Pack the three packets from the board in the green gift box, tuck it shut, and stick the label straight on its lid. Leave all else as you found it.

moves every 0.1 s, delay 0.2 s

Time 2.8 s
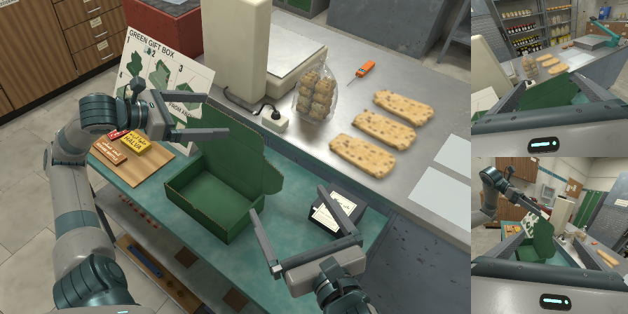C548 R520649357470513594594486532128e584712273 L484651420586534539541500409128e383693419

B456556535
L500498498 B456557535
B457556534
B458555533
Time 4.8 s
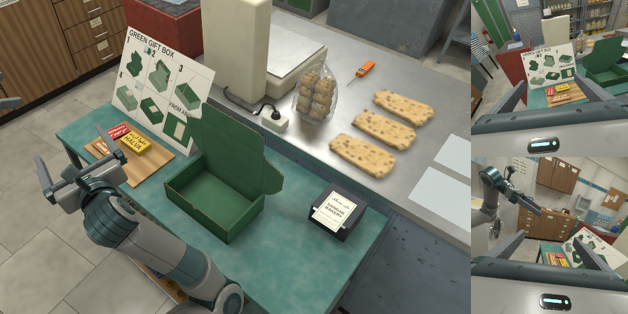C548 R409649393445513582581486557128e490713331 L356650444571534561565500424128e255692413

hold
hold
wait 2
L501500499499500500500
L502502500498500499500
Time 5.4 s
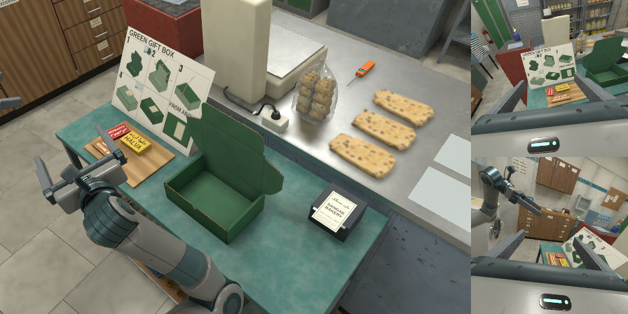C548 R409649393445513582581486557128e489713331 L356650444571534561565500424128e255692413

L503504501497500499500
L504506502495499499500e505505505
L505509503494499498500e506506504
L506511504492499498500e508508506
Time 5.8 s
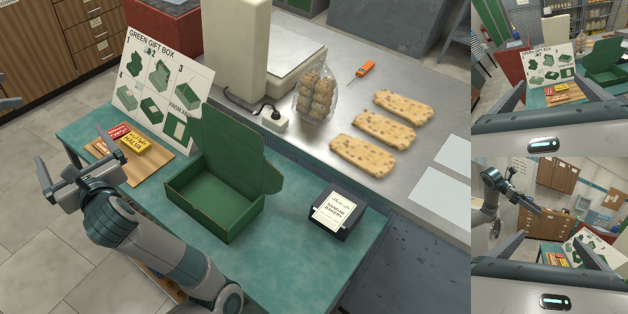C548 R409649393445513582581486557128e489713331 L357652444572535560565497424128e255693413

L508513505491499498500e507509506
L509515506489499497500e510509507
L511517506488499497500e511511508
L513520506487499497500e513509508
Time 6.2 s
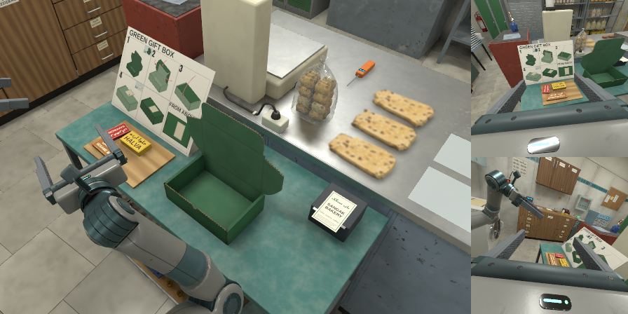C548 R409649393445513582581486557128e489713331 L359656446572539558566489426128e258695415

L515521506486499498500e514510510
L518523506485499498500e516509511
L520525505484499498500e519510512
L523526504483499498500e521510513
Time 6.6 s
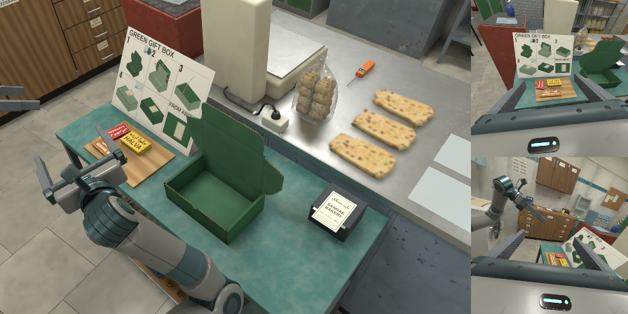C548 R409649393445513582581486557128e489713331 L363663449572546552566475429128e261698417

L525527503482498499500e522509514
L527529501482498500500e525508515
L529530500482498501500
L532530498482498502500
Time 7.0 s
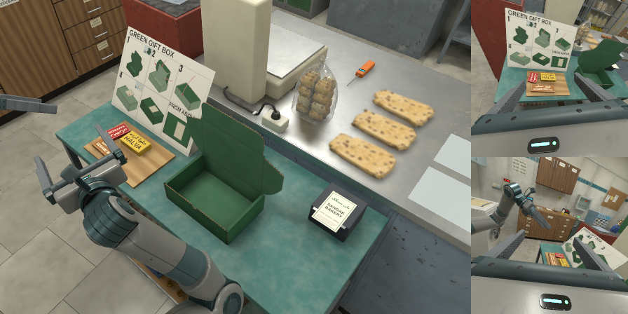C548 R409649393445513582581486557128e489712331 L371672451572554543567460437128e268701421

L533530496482498503500e528503516
L535530494482498504500e531501517
L536531492482497505500e530500516
L536531491483497506500e532498516
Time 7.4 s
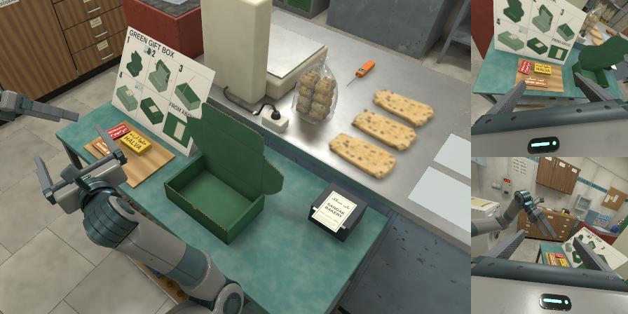C548 R409649393445513582581486557128e489712331 L382683450570564531570450449128e277702427

L536530489484496507500e534495516
L535529488485496509500e535492516
L534529487486495510500e537489516
L532528487487495512500e536486515
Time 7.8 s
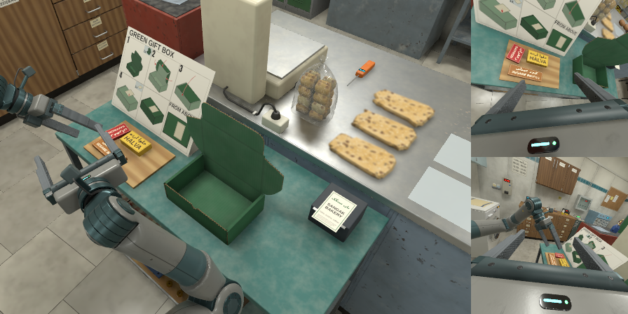C548 R409649393445513582581486557128e489712331 L394694447563575520575446462128e288701432

L530528486489494513500e537484514
L526526487491493514500e538481513
L523526488493492515500e537479512
L520524490494491515500e536476510
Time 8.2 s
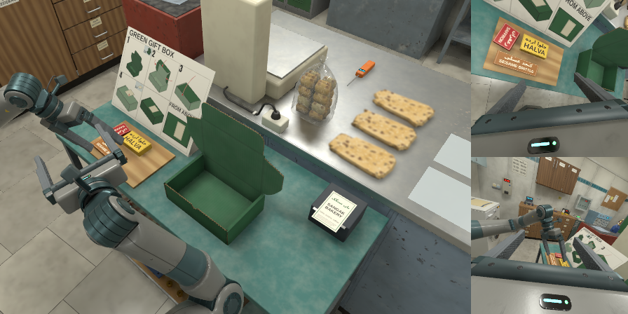C548 R409649393445513582581486557128e489712331 L405704443550586511585453475128e301696437

L517522492496490516500e534473509
L513520495498489516500e535472507
Re501502499 L508518498501488516500e533470505
L505515501503487516500e532469504
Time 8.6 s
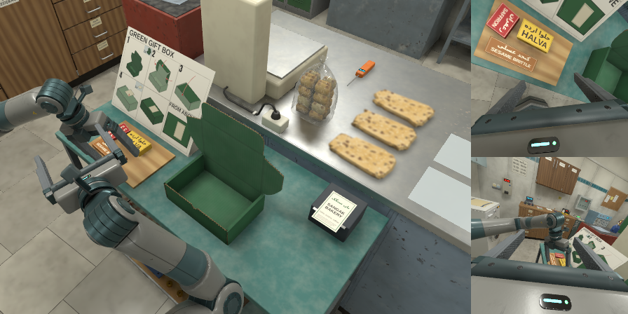C548 R409649393445513582581486557128e489712331 L412713440533594510594469488128e313688441

Re500502498 L501512504505487516500e530467502
L497510507506486516500e530465500
L494507510507486515500e526467499
L491503513509485514500e526465497
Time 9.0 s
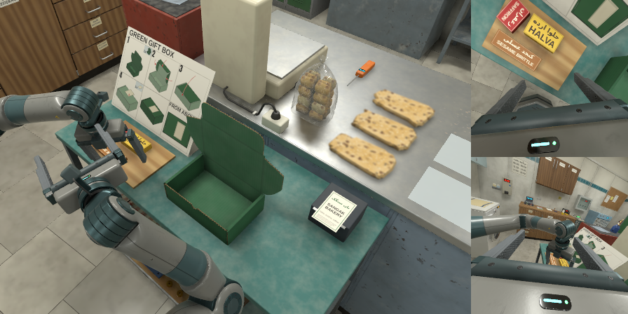C548 R409649393445513582581486557128e489712331 L414719441512598516599488502128e324678442

L489500514510484513500e524465496
L488498514511483513500e523467495
L487495515511482512500e522469494
L486492516512482510500e523468492
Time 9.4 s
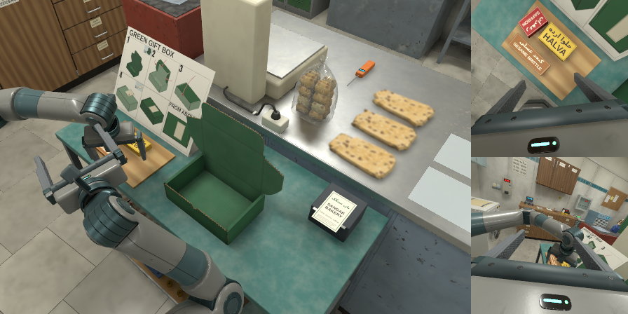C548 R409649393445513582581486557128e489712331 L411721446492596526598503520128e332666441

L485490517513482509500e519470492
L484488517514483508500e518470491
L484486517514484507500e517473491
L484484517514484507500e516473490
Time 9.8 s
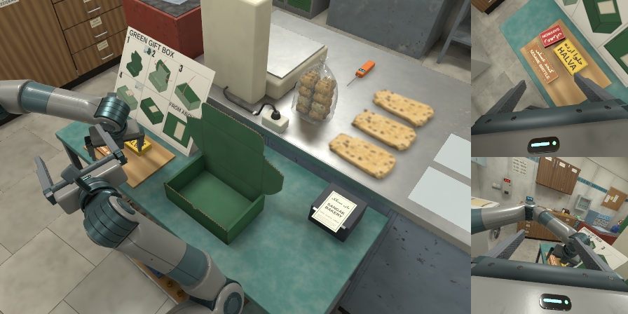C548 R409649393445513582581486557128e489712331 L406719452474590536591510541128e339655439

L484483516513485506500e514477491
L484482514512487505500e512479491
L485483513512488504500e510482492
L486483511511490503500e509483492
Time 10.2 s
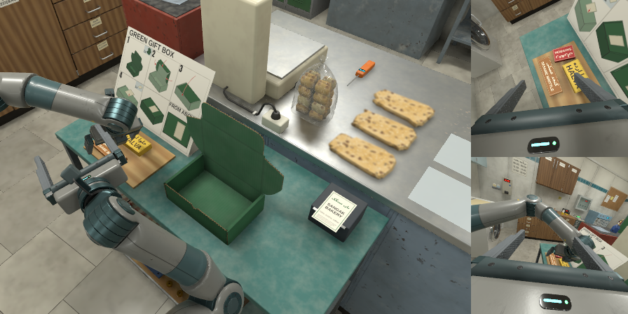C548 R409649393445513582581486557128e489712331 L401714458460581543581509559128e344645436

L488484510510491503500e509485493
L490486508508492503500e508488494
L492488507507494502500e507491495
L494491505506495501500e506493496
